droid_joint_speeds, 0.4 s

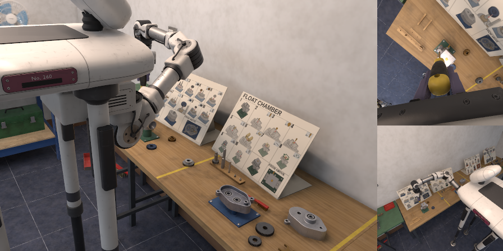R joints -8 120 -91 83 -59 94 34, 563 435 287, -2 -1 -100, 84 -54 -1, 31. Torso joints 666. Base. Camera -163 -849 753, 56 71 -43, 80 -60 6

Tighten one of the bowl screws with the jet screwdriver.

[0.01, 0.08, -0.09, 0.01, 0.09, -0.09, 0.70, 0.80, 0.000, 0.000, 0.000, 0.000]
